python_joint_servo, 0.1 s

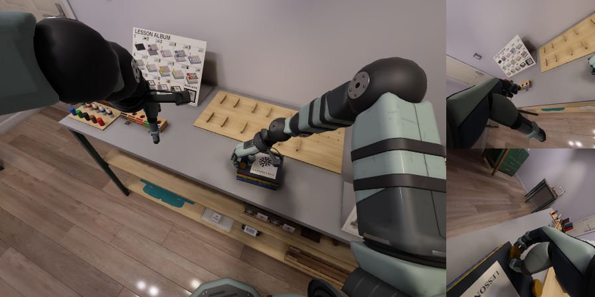R joints 121 18 2 95 -28 -20 -75, 511 -170 870, -1 0 -100, 33 94 0, 19, tips 12 23 104, 20 56 105, 5 54 104, -9 34 54. L joints 158 13 53 110 53 -19 3, 476 61 1152, 0 0 -100, -100 0 0, 81, tips 13 10 103, 18 -89 104, 3 -89 105, -11 -90 102. Torso joints 729. Base. Camera 130 -17 1457, 62 -13 -77, -21 -98 0
right.servo_j([2.120, 0.316, 0.028, 1.659, -0.489, -0.349, -1.302])
right.gripper.move(0.019)
right.move_thumb(0.012, 0.023, 0.104)
right.move_index(0.020, 0.056, 0.105)
right.move_middle(0.005, 0.054, 0.104)
right.move_ring(-0.009, 0.034, 0.054)
left.servo_j([2.756, 0.225, 0.928, 1.914, 0.929, -0.334, 0.054])
left.gripper.move(0.081)
left.move_thumb(0.013, 0.010, 0.103)
left.move_index(0.018, -0.089, 0.104)
left.move_middle(0.003, -0.089, 0.105)
left.move_ring(-0.011, -0.090, 0.102)
torso.move(0.729)
base.move(0.000, 0.000, 0.000)

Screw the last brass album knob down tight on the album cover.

right.servo_j([2.195, 0.322, 0.073, 1.855, -0.308, -0.003, -1.026])
right.gripper.move(0.003)
right.move_thumb(0.013, 0.033, 0.101)
right.move_index(0.019, 0.052, 0.104)
right.move_middle(0.005, 0.051, 0.103)
right.move_ring(-0.009, 0.034, 0.052)
left.servo_j([2.756, 0.228, 0.928, 1.917, 0.928, -0.332, 0.055])
